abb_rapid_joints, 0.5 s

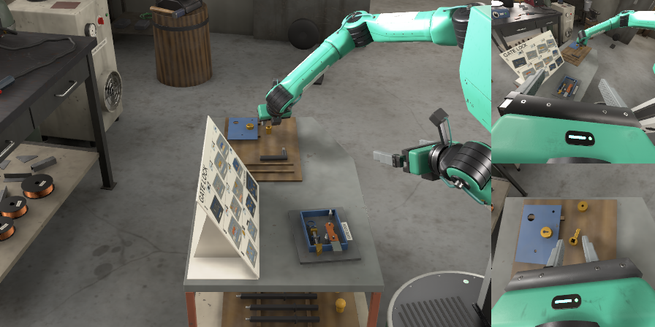R joints 67 52 -94 78 -135 86 125, 618 -545 66, 2 -64 -77, -100 -4 1, 36. L joints 23 57 4 118 117 -74 141, 498 284 449, 25 -89 -37, -97 -26 -4, 110. Torso joints 733. Base. Camera 996 1310 1152, -13 -82 -56, -99 16 -1
T_ROB_R: MoveAbsJ [66.7,52.4,-94.4,78.3,-135.0,86.1,125.3], vmax, fine, tool0;
T_ROB_R: g_MoveTo 36.0;
T_ROB_L: MoveAbsJ [22.6,57.5,4.0,117.9,117.4,-74.2,140.8], vmax, fine, tool0;
T_ROB_L: g_MoveTo 110.0;
Set_torso [732.8];
Set_base [0.0,0.0,0.0];

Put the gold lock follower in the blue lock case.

T_ROB_R: MoveAbsJ [65.8,51.9,-94.6,76.6,-135.5,84.3,124.7], vmax, fine, tool0;
